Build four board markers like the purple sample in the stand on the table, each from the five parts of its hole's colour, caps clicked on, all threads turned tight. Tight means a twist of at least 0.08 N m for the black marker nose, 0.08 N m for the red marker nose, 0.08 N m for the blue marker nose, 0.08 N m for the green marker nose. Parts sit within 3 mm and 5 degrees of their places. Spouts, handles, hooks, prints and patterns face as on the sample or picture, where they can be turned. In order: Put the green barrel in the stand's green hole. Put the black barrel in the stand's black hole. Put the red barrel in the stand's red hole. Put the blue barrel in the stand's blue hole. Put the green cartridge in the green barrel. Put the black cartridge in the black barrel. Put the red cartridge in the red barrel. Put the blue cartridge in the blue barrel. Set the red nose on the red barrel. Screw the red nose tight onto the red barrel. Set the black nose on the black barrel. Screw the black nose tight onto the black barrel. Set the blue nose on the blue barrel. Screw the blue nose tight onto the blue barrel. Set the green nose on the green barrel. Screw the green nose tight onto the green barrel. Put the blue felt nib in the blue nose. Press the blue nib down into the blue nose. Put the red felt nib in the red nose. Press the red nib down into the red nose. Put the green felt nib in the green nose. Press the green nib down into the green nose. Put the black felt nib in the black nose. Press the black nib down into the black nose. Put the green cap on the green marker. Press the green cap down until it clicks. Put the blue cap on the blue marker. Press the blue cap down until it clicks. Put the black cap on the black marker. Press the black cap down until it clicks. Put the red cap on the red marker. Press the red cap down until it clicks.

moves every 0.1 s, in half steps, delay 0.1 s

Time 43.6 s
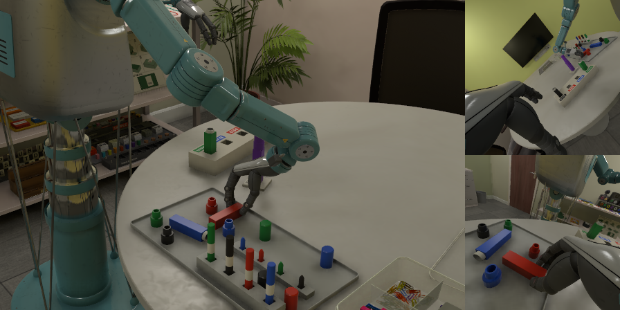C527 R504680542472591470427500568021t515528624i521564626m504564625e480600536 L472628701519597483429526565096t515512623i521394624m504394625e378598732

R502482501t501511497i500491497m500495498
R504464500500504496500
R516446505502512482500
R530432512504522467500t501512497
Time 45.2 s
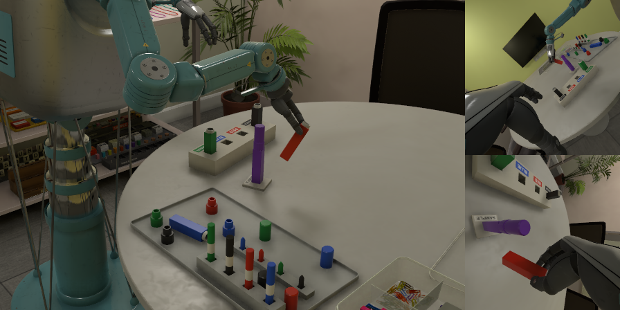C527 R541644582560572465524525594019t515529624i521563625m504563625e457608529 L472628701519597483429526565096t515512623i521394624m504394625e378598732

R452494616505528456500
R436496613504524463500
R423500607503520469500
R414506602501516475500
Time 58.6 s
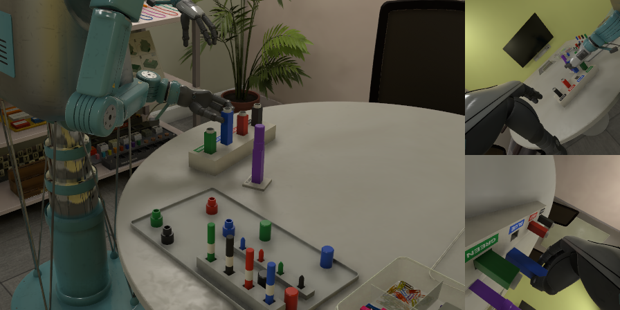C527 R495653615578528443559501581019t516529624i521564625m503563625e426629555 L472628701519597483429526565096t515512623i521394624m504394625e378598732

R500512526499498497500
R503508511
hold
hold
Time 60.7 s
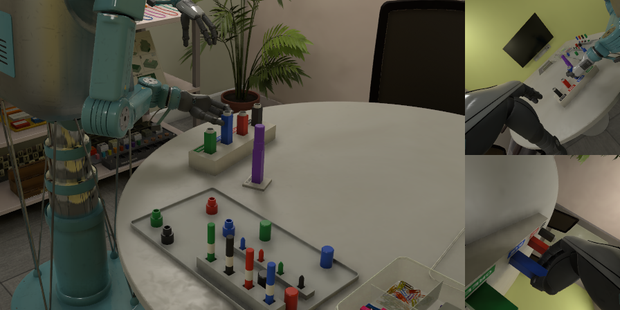C527 R495660621580526445555505583020t516529624i521564625m503563625e429631558 L472628701519597483429526565096t515512623i521394624m504394625e378598732

R500512500
R500512500
R500510500
R500510500
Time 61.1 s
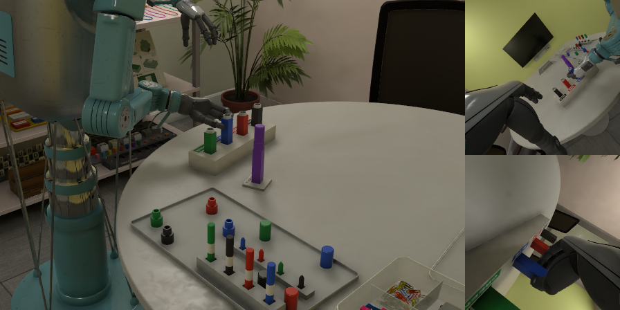C527 R495663621580526445555505583020t516529624i521564625m503563625e429631558 L472628701519597483429526565096t515512623i521394624m504394625e378598732

R500510500
R500510500
R500510500
R500510500
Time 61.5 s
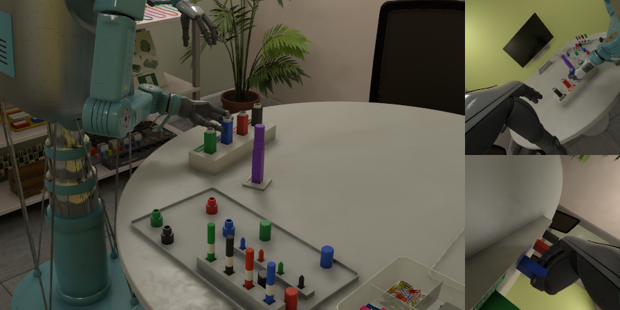C527 R495665621580526445555505583020t516529624i521564625m503563625e429632559 L472628701519597483429526565096t515512623i521394624m504394625e378598732

R500510500
R500510500
hold
R500500500
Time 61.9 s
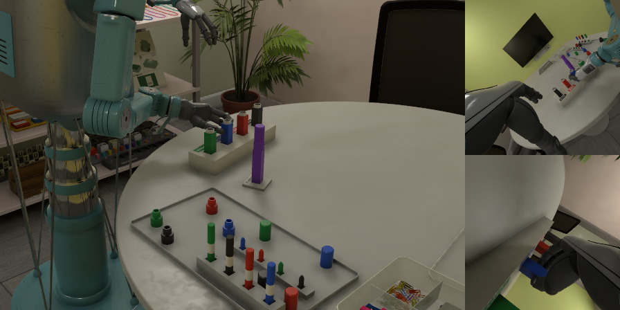C527 R495666621580525445555505583020t515529624i521564625m503563625e429632559 L472628701519597483429526565096t515512623i521394624m504394625e378598732

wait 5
R498502499i500495499m501496499
Rt500504499i500498499m500498499
Rt500499500i500500499m499500500
R500498500i500501500m500501500
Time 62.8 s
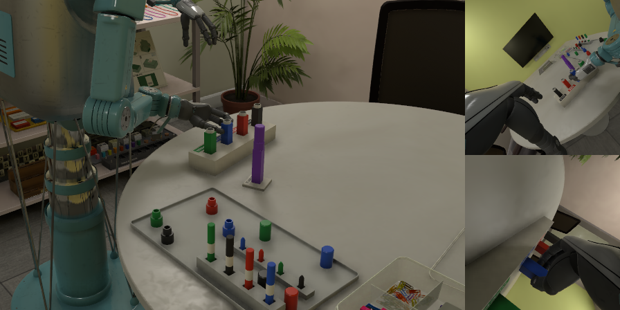C527 R495666621580526445555505583021t515528624i521564625m503564625e429632559 L472628701519597483429526565096t515512623i521394624m504394625e378598732

R495486504t500498500i500502500m500502500
R488466509t500498500i500502500m500503500
R480440514t500496500i500504500m500504500e507500500
R478420510502502501500t500495500i500505501m500506500e511500497
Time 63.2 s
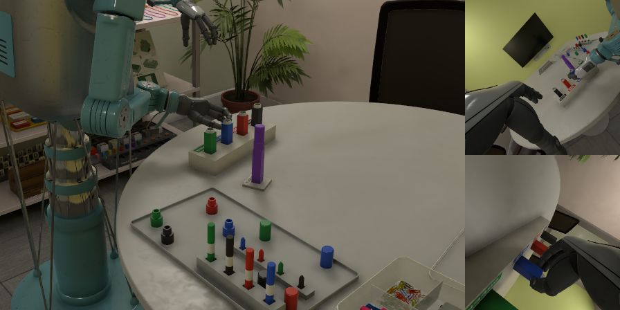C527 R492659623580526445555505583027t515525624i521567625m503567625e429632559 L472628701519597483429526565096t515512623i521394624m504394625e378598732

R502414478503502502500m501505500e497490475
R530418439505504503500i500503500
R555436410507504504500
R569454399507504504500i500501500
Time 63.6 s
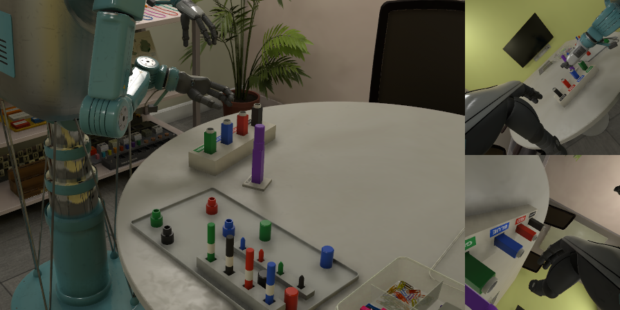C527 R497643612577531445557504582035t515522624i521572625m504572625e430627548 L472628701519597483429526565096t515512623i521394624m504394625e378598732

R574466398509506505500
R574472398510508506500
R573478397514508508500e539416414
R570482393515510509500e529404417
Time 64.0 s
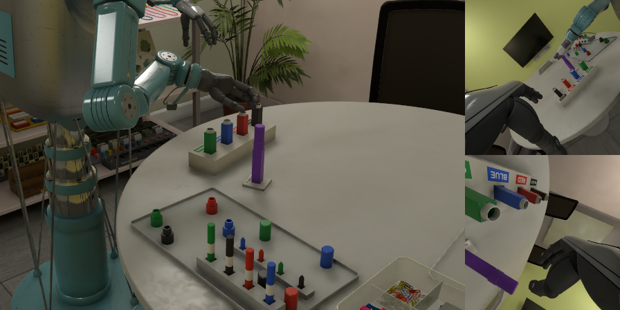C527 R512637589573539444561500580036t515521624i521572625m504572625e439612529 L472628701519597483429526565096t515512623i521394624m504394625e378598732

R563484386519512511500e505398426
R553486382521512515500e468410445
R537488378525514517500e425436469
R523488371528518519500e407458488
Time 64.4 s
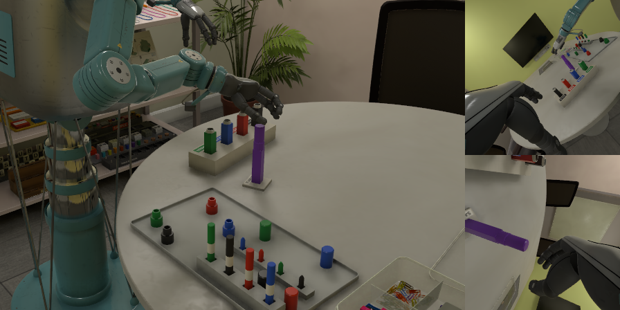C527 R523635565563556446567496574036t515521624i521572625m504572625e433593517 L472628701519597483429526565096t515512623i521394624m504394625e378598732

R500490369531520522500e407464499
R483494375533520523500e412466505
R467498381533520523500e418480515
R457500387533520523500e427496523
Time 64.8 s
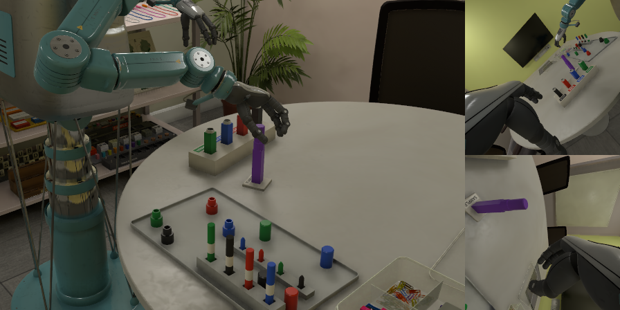C527 R520634538545577454578492562036t515521624i521572625m504572625e415586518 L472628701519597483429526565096t515512623i521394624m504394625e378598732

R447504390535522524500e442504526
R439508392538522526500e451502522
R433514391538522526500e468516522
R433516391537520525500e485538524
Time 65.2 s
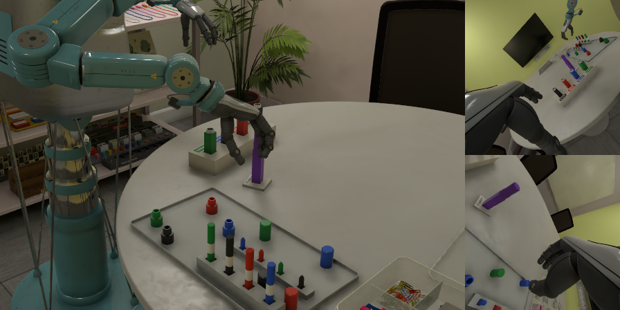C527 R506636515523593471589492546036t515521624i521572625m504572625e404587523 L472628701519597483429526565096t515512623i521394624m504394625e378598732

R435524395537518525500e511556521
R440534398535518524500e536562515
R452546417529516522500e549556509
R468554441522512518500e548538501
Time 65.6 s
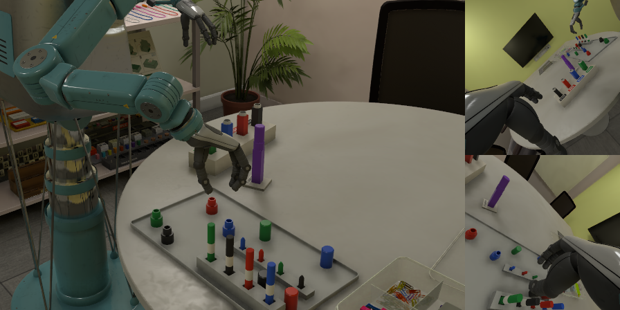C527 R492643495505600494594497533036t515521624i521572625m504572625e410599526 L472628701519597483429526565096t515512623i521394624m504394625e378598732

R483552466513508513500e535522500
R494540487
R501524498
hold
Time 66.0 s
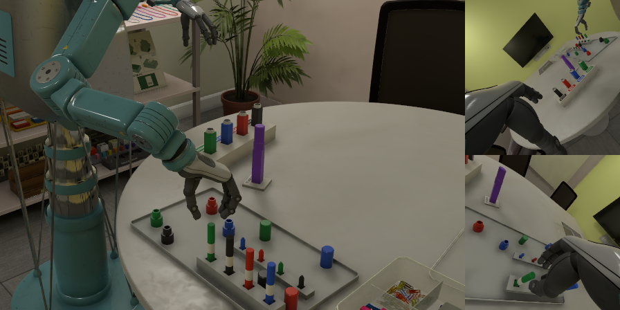C527 R490652490500600500596500529036t515521624i521572625m504572625e415603526 L472628701519597483429526565096t515512623i521394624m504394625e378598732

R502502501
hold
hold
R500512500t500503500i500496500m500496500
R499524502t500505500i500495500m500495500
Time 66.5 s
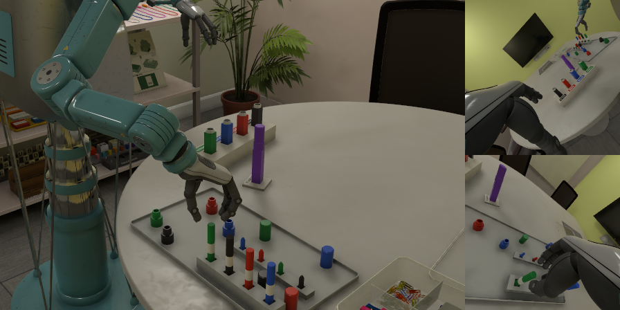C527 R490653490500600500596500529035t515522624i521572625m504572625e415603527 L472628701519597483429526565096t515512623i521394624m504394625e378598732

R499528502
R500524500m500499500
R500514500t501506499i500496499m500498499
Rt500499500i500499500m500499500
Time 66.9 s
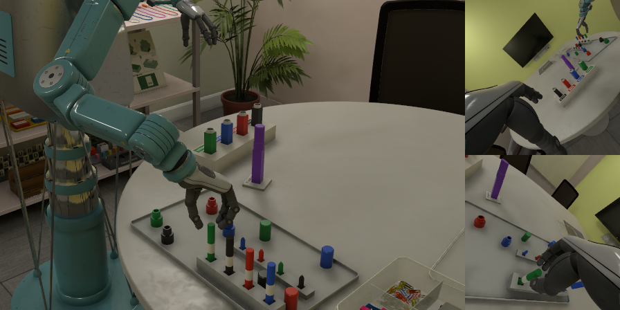C527 R490658491500600500596500529026t515526624i521567625m504567625e416605528 L472628701519597483429526565096t515512623i521394624m504394625e378598732

Rt500499500i500501500m500500501
Rt500498501m500501501
Rt500501501i500498500m500497500
Rt500504500i500496500m500494499
Rt500506500i500496500
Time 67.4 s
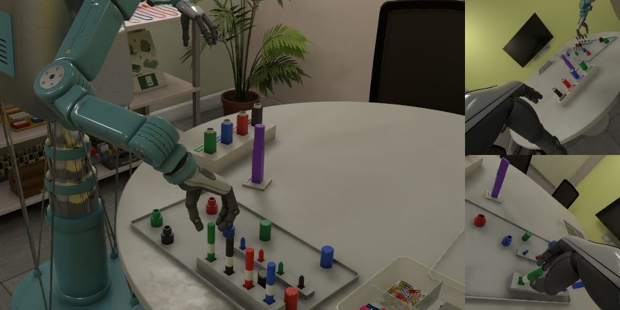C527 R490658491500600500596500529023t515527625i521566625m504565626e416605528 L472628701519597483429526565096t515512623i521394624m504394625e378598732

Rt500505500i500496500m500495500
Rt500504500i500496500m500496500
Rt500505500i500496500m500495500
Rt500505500i500495500m500495500
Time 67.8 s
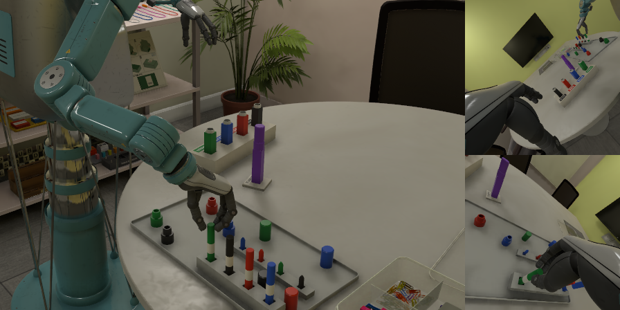C527 R490658491500600500596500529012t515533625i521560625m504559625e416605528 L472628701519597483429526565096t515512623i521394624m504394625e378598732

Rt499500500i500495500m499500500
Rt500502499i500499499m500499499
Rt500507498i500498499m500498499
Rt501511497i500498499m501497499
